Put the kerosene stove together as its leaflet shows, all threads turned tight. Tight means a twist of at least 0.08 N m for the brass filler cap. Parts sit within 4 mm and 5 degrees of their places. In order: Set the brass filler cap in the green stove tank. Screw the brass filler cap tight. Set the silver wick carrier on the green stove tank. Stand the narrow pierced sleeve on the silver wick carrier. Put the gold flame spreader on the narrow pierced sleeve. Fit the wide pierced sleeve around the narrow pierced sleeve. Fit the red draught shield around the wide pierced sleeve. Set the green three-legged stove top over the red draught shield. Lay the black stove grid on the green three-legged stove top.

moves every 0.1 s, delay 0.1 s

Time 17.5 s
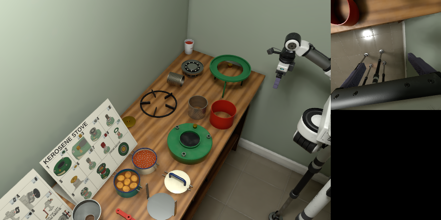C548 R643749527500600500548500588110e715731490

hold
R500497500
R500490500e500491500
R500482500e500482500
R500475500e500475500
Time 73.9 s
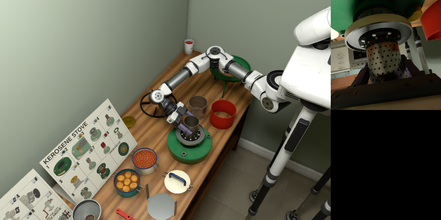C548 R534772469577553465542499591073e561721541

R500503500500500500517
R500502500
hold
hold
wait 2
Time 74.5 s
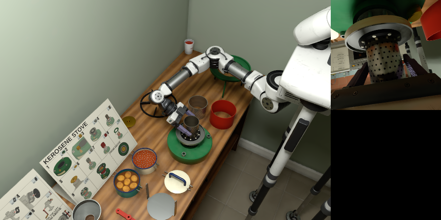C548 R534773469577553465542499591090e561722541

hold
hold
R500485500
R500470500
R500461500
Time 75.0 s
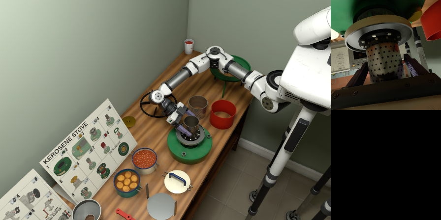C548 R534769469577553465542499591090e561719541

R497463502500500501460e503479500
R483472508501501503460e498483496
R467485516502503506460e493487492
R456505521505504509460e490495490
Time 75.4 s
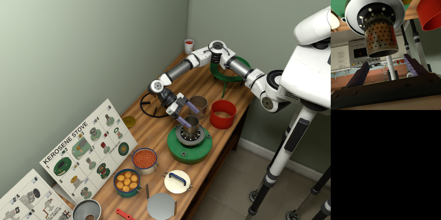C548 R529756471575556464543500590079e561712540

R451519523507505513464e488498489
R450527523509506516500e490501491
R449529524510507518500e492499492
R448530524511508518500e492498491
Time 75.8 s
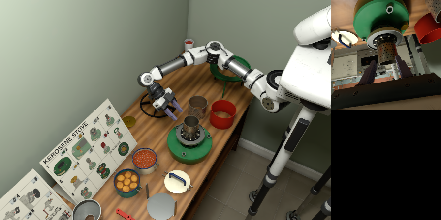C548 R510763480561572465550500587045e557712536

R447530525512508519500e492498491
R447529525513508519500e492499491
R447528526514508520500e492498491
R448528526515508519500
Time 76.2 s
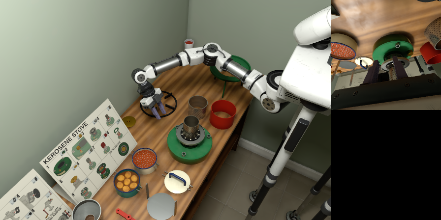C548 R489774490537589473559500581036e553712532

R448528526515508518500
R448528526514507517500
R447528526513506515500e484510480
R448527526512506513500e481513475
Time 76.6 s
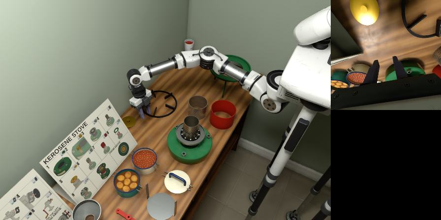C548 R469784500513598489567500574036e548715526

R450526525510505511500e478518470
R457523522507503508500e477524467
R466519517e477525461
R481512509
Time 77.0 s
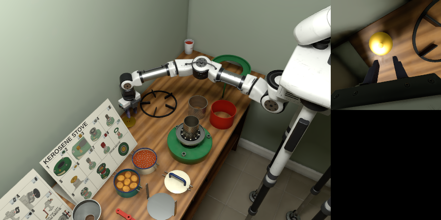C548 R450793509501600499571500570036e538723512

R492506503
hold
hold
R500501500
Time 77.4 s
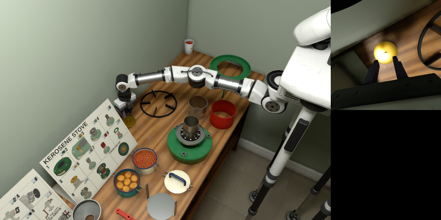C548 R447795511500600500571500571036e537725509

hold
R500502500
R500513500
R500526499
